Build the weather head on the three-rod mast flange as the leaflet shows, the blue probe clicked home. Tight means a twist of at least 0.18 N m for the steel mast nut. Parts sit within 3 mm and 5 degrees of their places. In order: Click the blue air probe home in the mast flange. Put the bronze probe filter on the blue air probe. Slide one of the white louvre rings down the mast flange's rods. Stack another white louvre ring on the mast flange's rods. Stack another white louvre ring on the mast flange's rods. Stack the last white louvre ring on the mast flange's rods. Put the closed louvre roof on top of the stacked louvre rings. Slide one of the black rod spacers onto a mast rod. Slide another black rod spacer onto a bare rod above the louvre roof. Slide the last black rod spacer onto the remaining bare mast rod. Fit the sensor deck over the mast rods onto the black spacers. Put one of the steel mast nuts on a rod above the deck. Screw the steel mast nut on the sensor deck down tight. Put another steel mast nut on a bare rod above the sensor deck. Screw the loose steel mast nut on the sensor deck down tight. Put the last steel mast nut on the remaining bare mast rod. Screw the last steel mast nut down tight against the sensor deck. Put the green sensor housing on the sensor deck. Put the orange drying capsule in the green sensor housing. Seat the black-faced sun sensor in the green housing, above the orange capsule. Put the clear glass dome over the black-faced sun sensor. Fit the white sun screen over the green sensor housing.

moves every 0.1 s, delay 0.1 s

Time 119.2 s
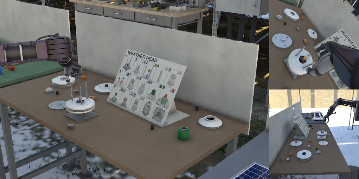C521 R427647653498600502535499594032t511517604i513587603m505536562r491534556l482533550e433585567

R503494499501491499500
R500498500
hold
hold
B502502503
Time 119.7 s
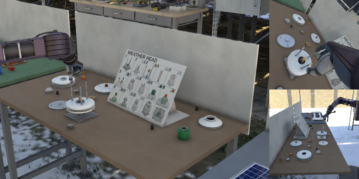C521 R429644653499600503522497598032t511517604i513587603m505536562r491534556l482533550e433582565

B508506512
B517512526
B526519539
B533526550
B539531560
